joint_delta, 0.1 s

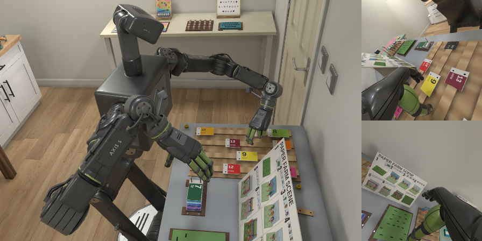R joints 120 86 -70 137 100 -100 51, 302 -308 420, 0 0 -100, 100 0 0, 96, tips 15 -12 123, 21 106 124, 4 106 125, -13 107 122, -28 104 102. L joints 55 49 -63 85 106 -81 -83, 436 220 95, -1 -1 -100, 34 94 -2, 66, tips 15 -7 124, 24 -87 125, 7 -87 125, -10 -41 65, -22 -39 59. Torso joints 473. Base. Camera 506 -874 1069, -27 73 -63, 95 30 -7

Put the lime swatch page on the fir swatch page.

R500500500501499501500500 L502514524409505511491499t500500500i500499500m500500500r500500499l501500500 B500500500
